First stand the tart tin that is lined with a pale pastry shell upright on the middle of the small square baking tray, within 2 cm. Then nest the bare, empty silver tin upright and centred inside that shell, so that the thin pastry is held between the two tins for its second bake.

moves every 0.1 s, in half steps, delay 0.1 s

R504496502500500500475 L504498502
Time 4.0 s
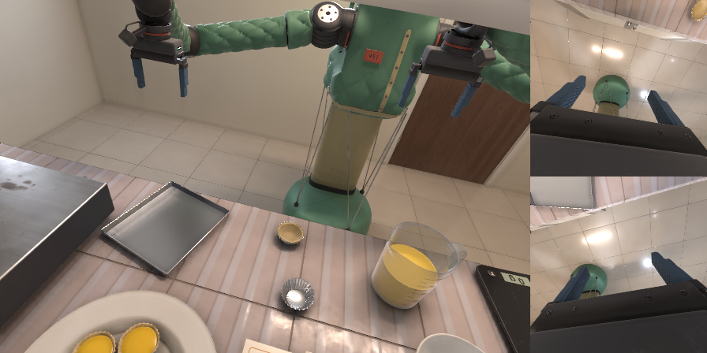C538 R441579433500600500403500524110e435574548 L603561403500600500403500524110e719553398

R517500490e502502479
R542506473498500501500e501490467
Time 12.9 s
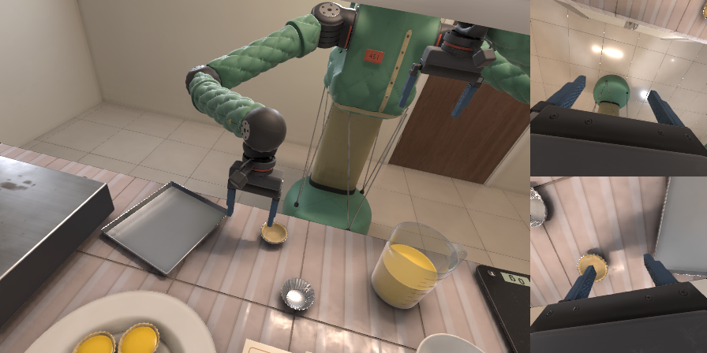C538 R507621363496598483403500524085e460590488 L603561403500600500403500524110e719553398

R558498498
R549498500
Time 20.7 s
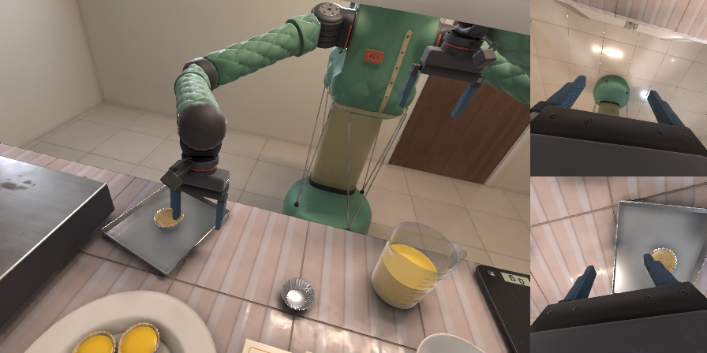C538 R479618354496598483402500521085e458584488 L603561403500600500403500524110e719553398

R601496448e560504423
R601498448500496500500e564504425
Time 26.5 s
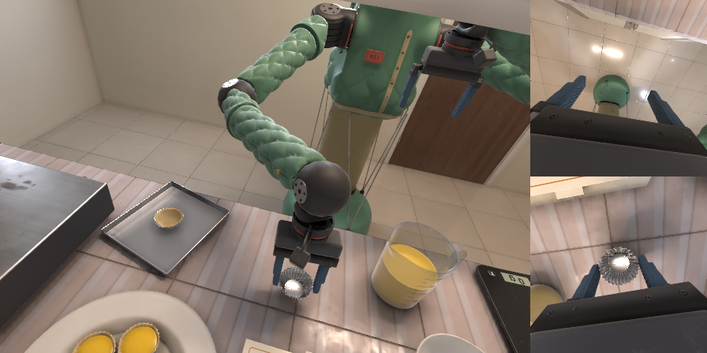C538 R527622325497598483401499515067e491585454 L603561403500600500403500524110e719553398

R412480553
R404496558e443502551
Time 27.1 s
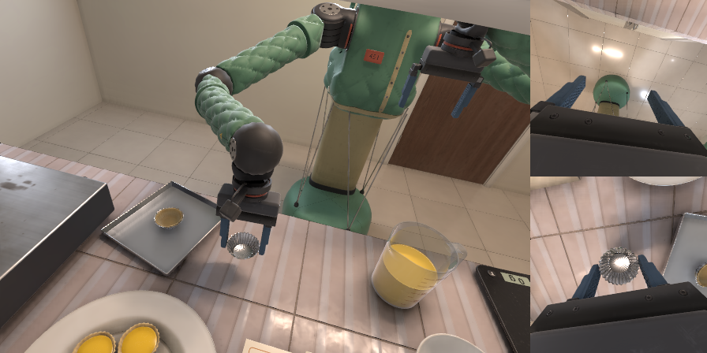C538 R497618343497598483401500515067e468585474 L603561403500600500403500524110e719553398

R402496560e455496554
R410496556
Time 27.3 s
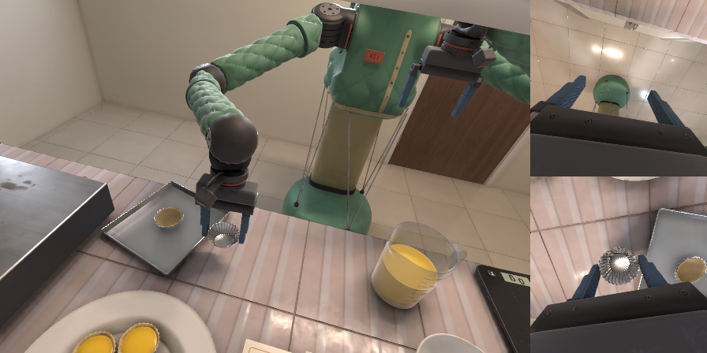C538 R489618348497598483401500515067e465585478 L603561403500600500403500524110e719553398

R414496551
R422498548
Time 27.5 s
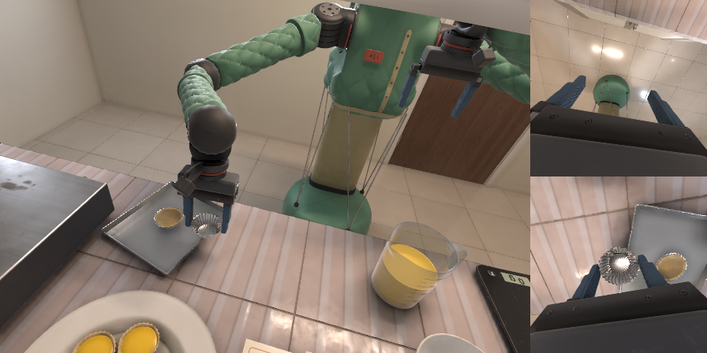C538 R478618355497598483401500515067e458583488 L603561403500600500403500524110e719553398

R428498544
R439496538
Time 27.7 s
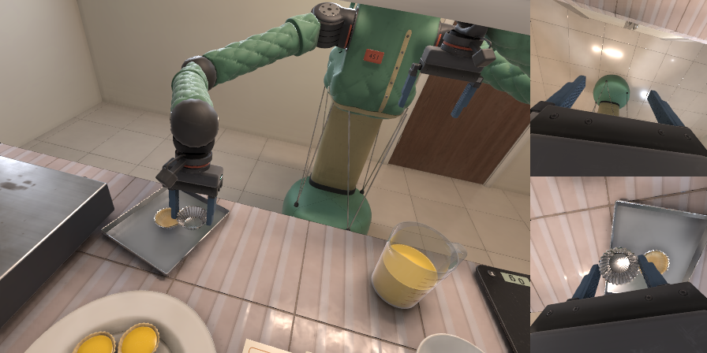C538 R472618358497598483401500515067e456583491 L603561403500600500403500524110e719553398

R446498534
R456502528
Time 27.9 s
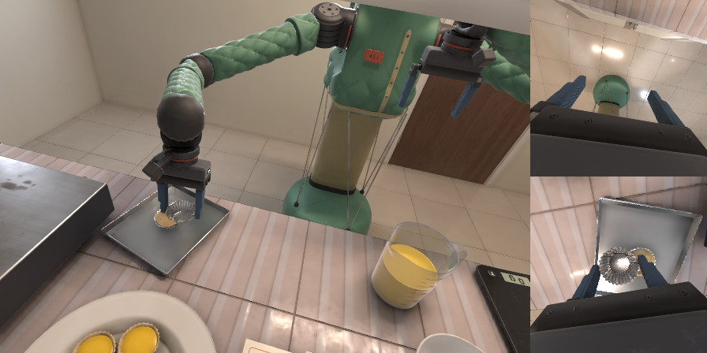C538 R465618362497598483401500515067e453583495 L603561403500600500403500524110e719553398

R463506524e492496513
R472504520e496498508
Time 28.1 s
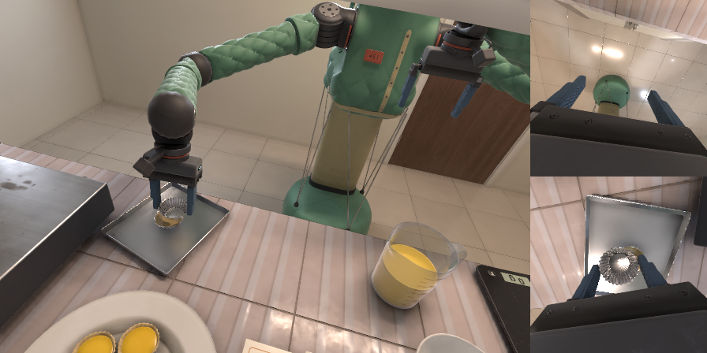C538 R461619364497598483401500515067e451583499 L603561403500600500403500524110e719553398

R480504514
R491502509
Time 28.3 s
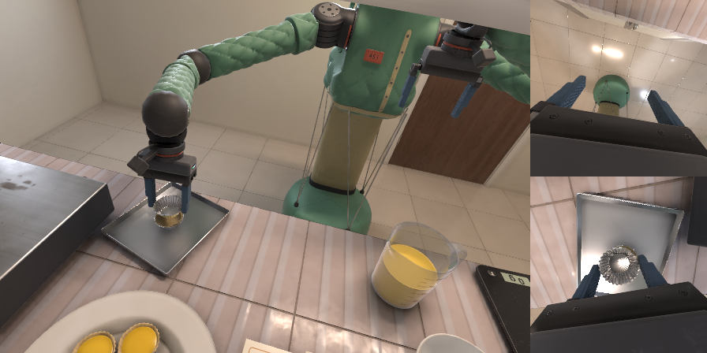C538 R457620366497598483401500515067e450582502 L603561403500600500403500524110e719553398

hold
R501496502
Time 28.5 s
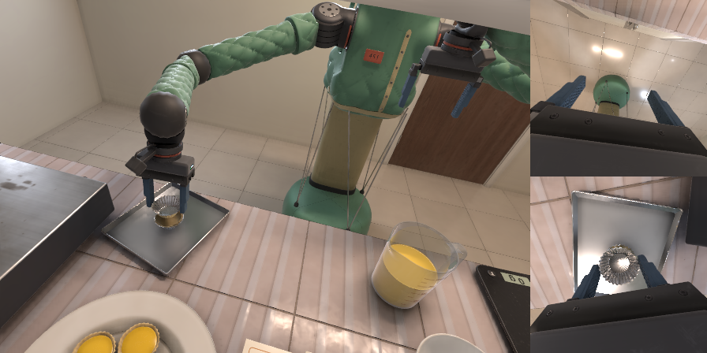C538 R457620367497598483401500515067e450582502 L603561403500600500403500524110e719553398

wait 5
R504494499
hold
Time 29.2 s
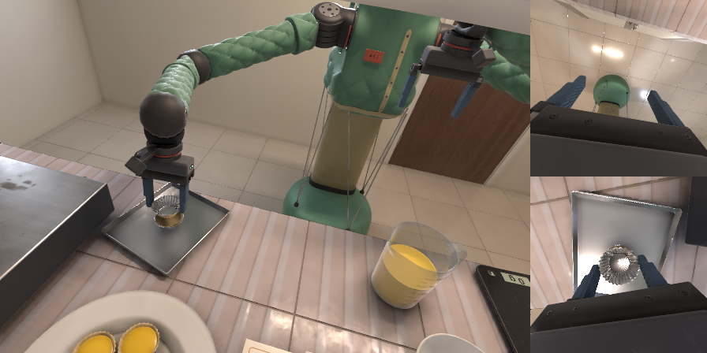C538 R457620367497598483401500515067e450582502 L603561403500600500403500524110e719553398

hold
hold
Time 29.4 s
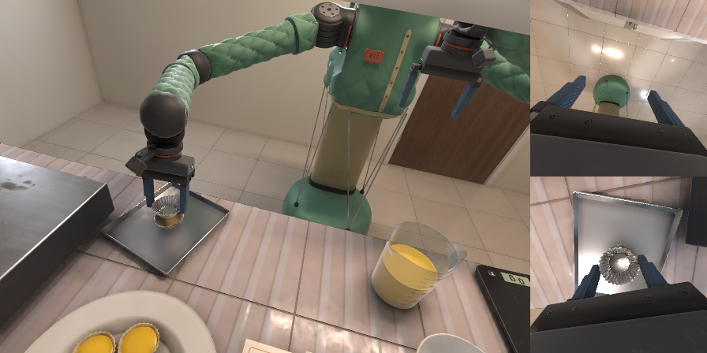C538 R457620366497598483401500515067e450582502 L603561403500600500403500524110e719553398

R502508503
R502518503499500498500
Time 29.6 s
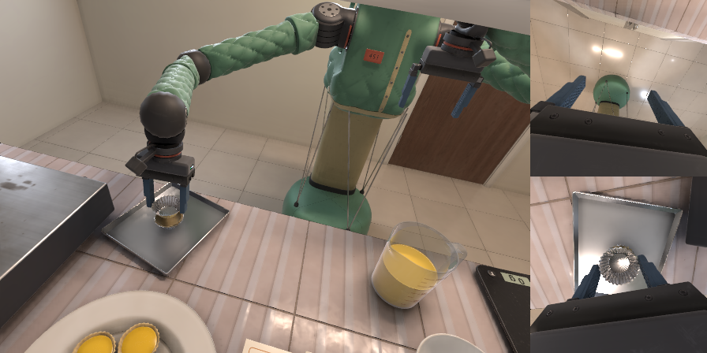C538 R457620366497598483401500515067e450582502 L603561403500600500403500524110e719553398

R502524503
R502518503
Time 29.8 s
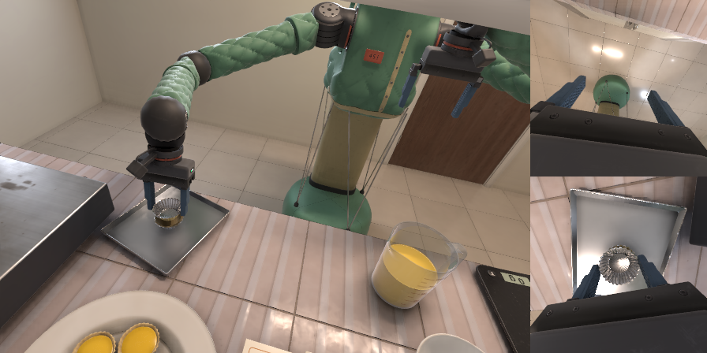C538 R457624367498598482401501515067e450584502 L603561403500600500403500524110e719553398

R502516503
R501510502
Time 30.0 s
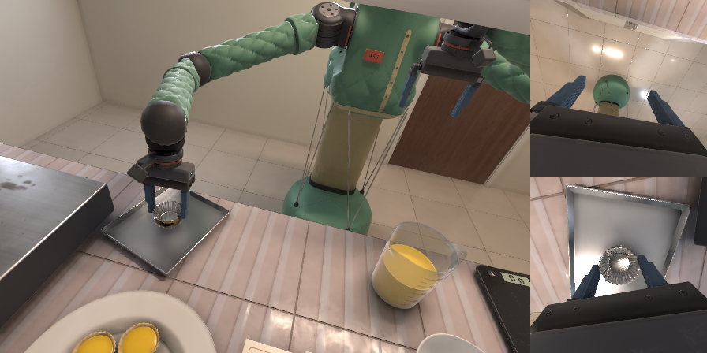C538 R457625367498598483401501515067e450584503 L603561403500600500403500524110e719553398

R501506502
R503504500
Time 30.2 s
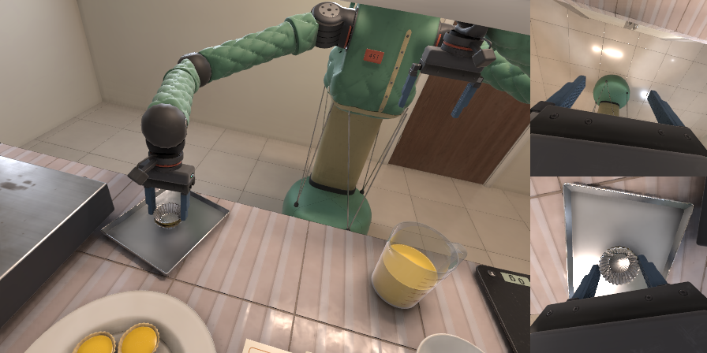C538 R457627367498598482401501515067e450585503 L603561403500600500403500524110e719553398

hold
hold
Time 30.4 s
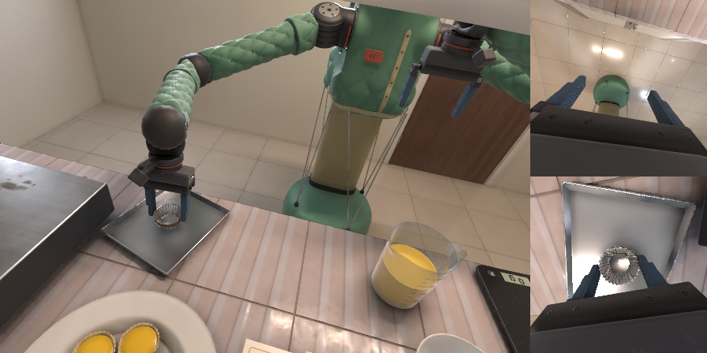C538 R457628367498598482401501515067e450585503 L603561403500600500403500524110e719553398

hold
R502496503500500500521
hold
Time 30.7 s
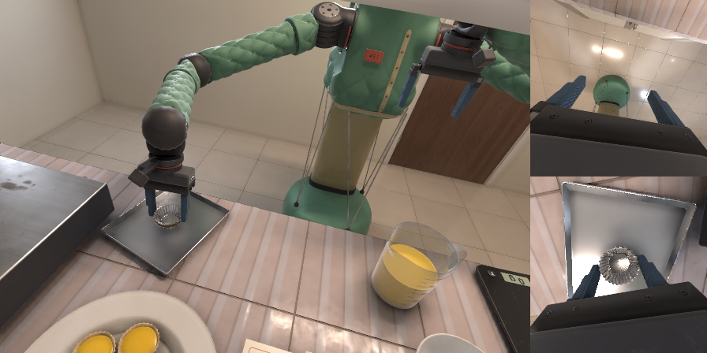C538 R457628367498598482401501515067e450585503 L603561403500600500403500524110e719553398

hold
hold
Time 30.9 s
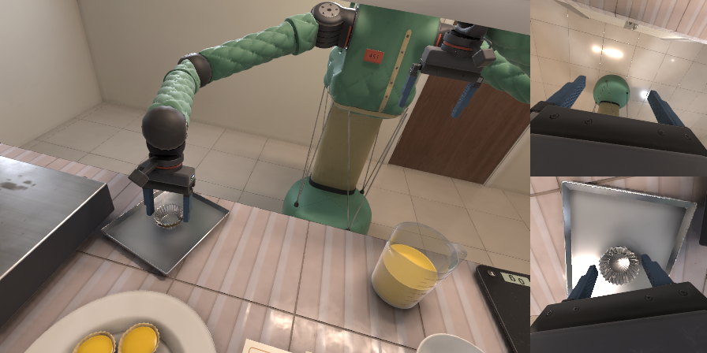C538 R457628367498598483401501515087e450585503 L603561403500600500403500524110e719553398

R501492502
R502472503
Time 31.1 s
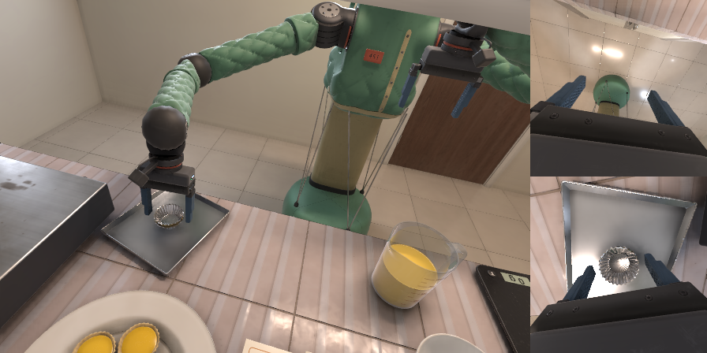C538 R457628367498598483401501515088e450585503 L603561403500600500403500524110e719553398

R502448506
R504428512
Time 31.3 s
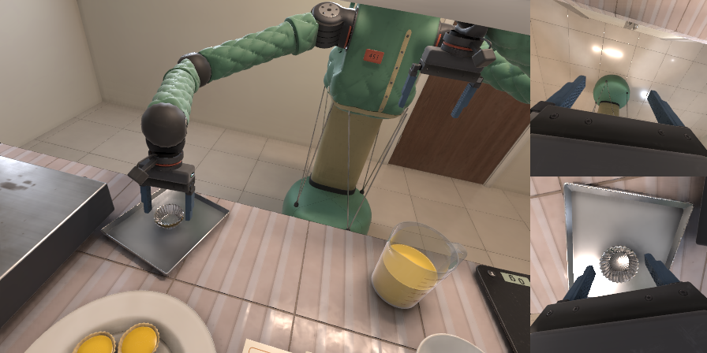C538 R457625367498598483401501515088e450585503 L603561403500600500403500524110e719553398

R507422520
R509426523e494478499
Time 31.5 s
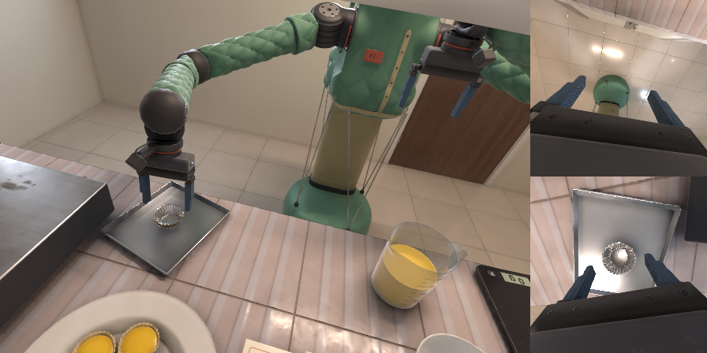C538 R457617368498598482401501515088e449582503 L603561403500600500403500524110e719553398

R509436526e494480502
R506448525e496484501
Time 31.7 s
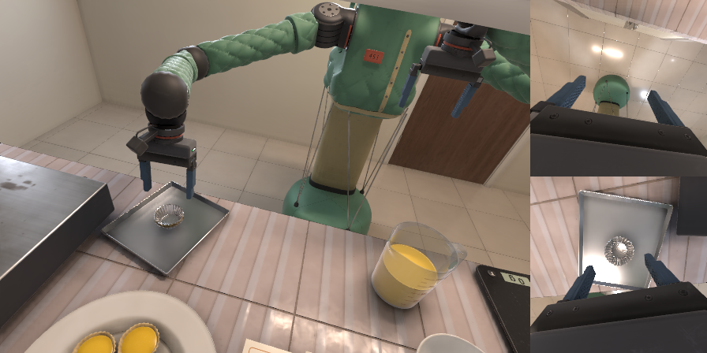C538 R458610371498598482401501515088e448580505 L603561403500600500403500524110e719553398

R506458523
R506464515
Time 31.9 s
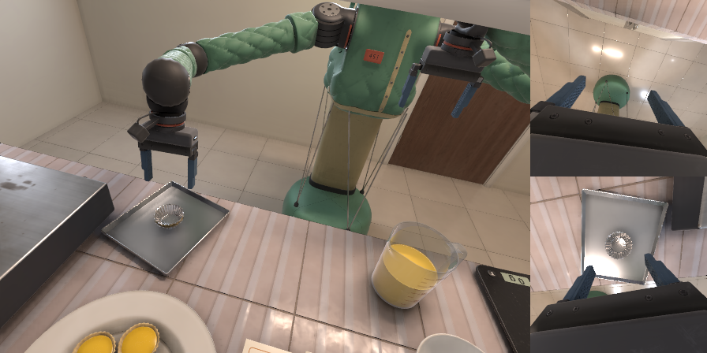C538 R458606373498598482401501515088e446577506 L603561403500600500403500524110e719553398

R505472514
R504482509
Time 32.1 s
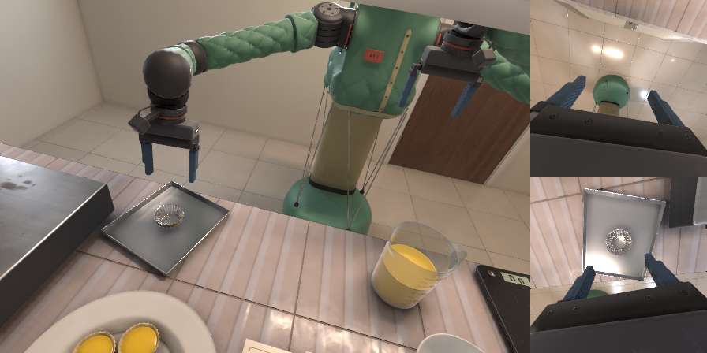C538 R459603375498598482401501515088e446576507 L603561403500600500403500524110e719553398

R503490505
hold
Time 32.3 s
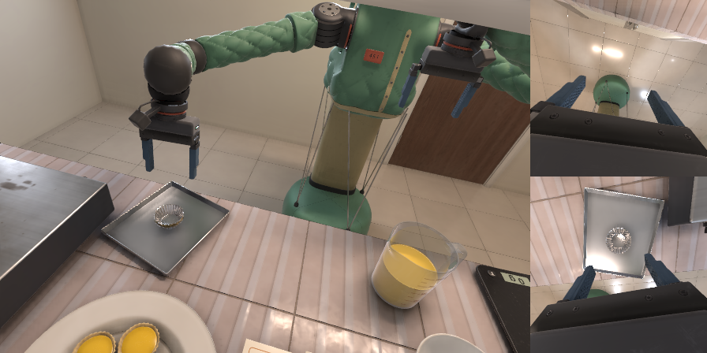C538 R459601375498598482401501515088e445576508 L603561403500600500403500524110e719553398

hold
hold
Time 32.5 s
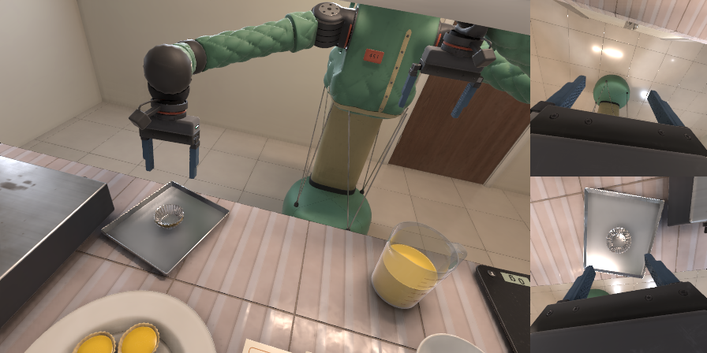C538 R459601375498598483401501515088e445576508 L603561403500600500403500524110e719553398

R501496502
hold
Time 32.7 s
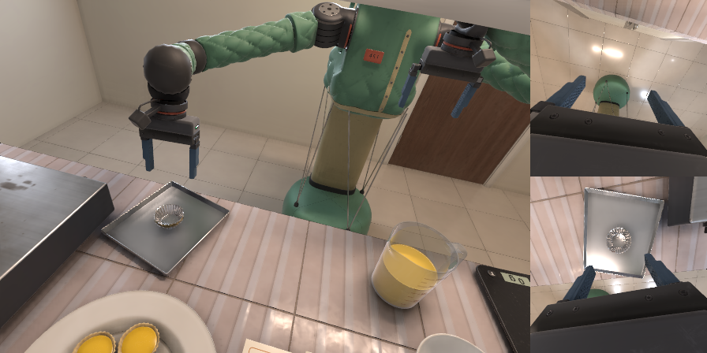C538 R459601375498598483401501515088e445576508 L603561403500600500403500524110e719553398

hold
hold
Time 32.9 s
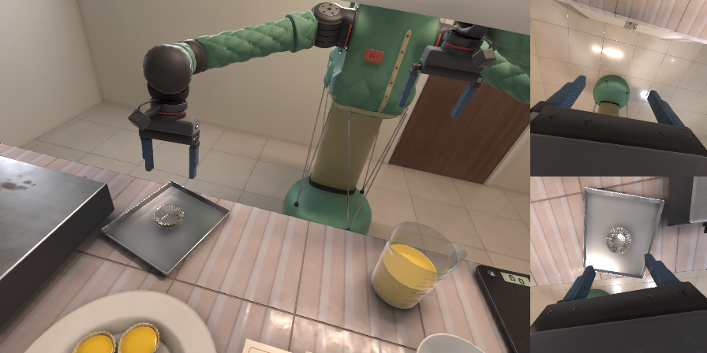C538 R459601375498598483401501515088e445576508 L603561403500600500403500524110e719553398

hold
hold
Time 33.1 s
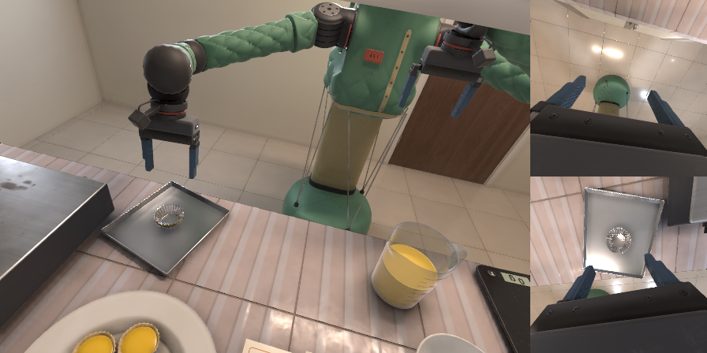C538 R459601375498598483401501515088e445576508 L603561403500600500403500524110e719553398

done
